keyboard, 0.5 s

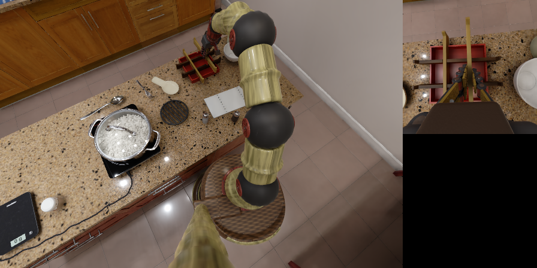R 24 752 828, -19 91 36, 88 0 47, 10. Base. Camera 853, 0 93 36, 100 0 0

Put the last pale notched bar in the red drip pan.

> a1 f2 w2 x10
